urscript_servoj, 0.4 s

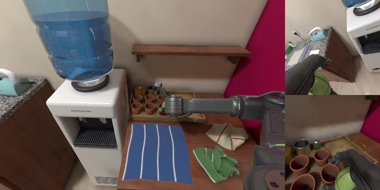R joints 67 71 -85 119 -152 83 -36, 496 -383 69, 51 12 -85, 24 -97 0, 61, tips 15 8 124, 24 85 125, 6 85 125, -10 41 63, -21 39 57. L joints 64 62 -31 125 69 -103 47, 427 283 255, 0 0 -100, -100 0 0, 96, tips 15 12 123, 21 -106 124, 4 -106 125, -13 -107 122, -28 -104 102. Torso joints 373. Base. Head -28 38. Camera 98 -41 555, 69 -37 -62, -47 -88 0
servoj([1.1762, 1.2342, -1.4801, 2.0711, -2.6601, 1.4491, -0.6306]) # right
rq_move(92) # right
set_thumb([0.015, 0.008, 0.124]) # right
set_index([0.024, 0.085, 0.125]) # right
set_middle([0.006, 0.085, 0.125]) # right
set_ring([-0.010, 0.041, 0.063]) # right
set_little([-0.021, 0.039, 0.057]) # right
servoj([1.1102, 1.0811, -0.5355, 2.1893, 1.2011, -1.8025, 0.8141]) # left
rq_move(0) # left
set_thumb([0.015, 0.012, 0.123]) # left
set_index([0.021, -0.106, 0.124]) # left
set_middle([0.004, -0.106, 0.125]) # left
set_ring([-0.013, -0.107, 0.122]) # left
set_little([-0.028, -0.104, 0.102]) # left
set_torso([0.373])
set_base([0.000, 0.000, 0.0000])
set_head([-0.4881, 0.6648])

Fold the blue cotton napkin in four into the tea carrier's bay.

servoj([1.1822, 1.2373, -1.4754, 2.0795, -2.6528, 1.4578, -0.6349]) # right
rq_move(94) # right
set_thumb([0.015, 0.009, 0.124]) # right
set_ring([-0.010, 0.040, 0.066]) # right
set_little([-0.022, 0.039, 0.059]) # right
set_base([0.000, 0.000, 0.0003])
set_head([-0.4884, 0.6664])
